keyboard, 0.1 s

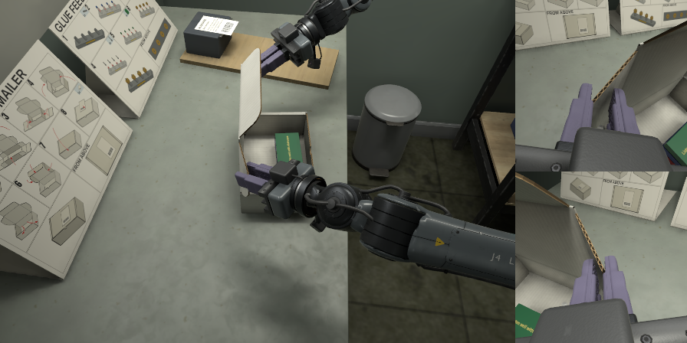R 0 606 795, -80 34 -49, -52 -1 85, 10. L -20 606 479, -73 35 59, 63 2 77, 20. Base. Camera 791, 0 78 63, 100 0 0

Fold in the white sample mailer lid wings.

R> d5 s6 e4 x2 L> d6 w5 q4 x10
